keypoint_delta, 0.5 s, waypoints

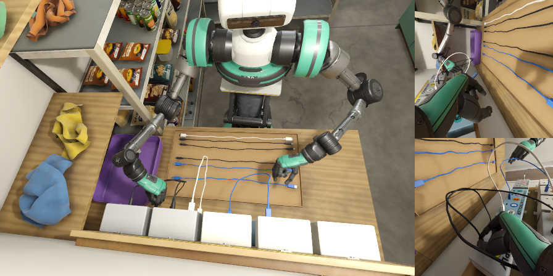R -311 824 121, -20 73 -65, 97 23 -4, 1, tips 15 35 124, 16 58 126, 6 44 65, -10 42 58, -22 41 53. L 168 872 203, -25 70 -67, 94 0 -34, 16, tips 15 -25 125, 15 -69 125, 7 -44 74, -10 -40 66, -21 -39 59. Base. Camera 1034, -13 90 41, 99 14 0

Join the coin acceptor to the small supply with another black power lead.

R500500491503501501494499501t501510497i502490497m500500500r500500499l501500499 L500500500496500502505500499t501500500i500500500m500500500r500500500l501501499 B500500500
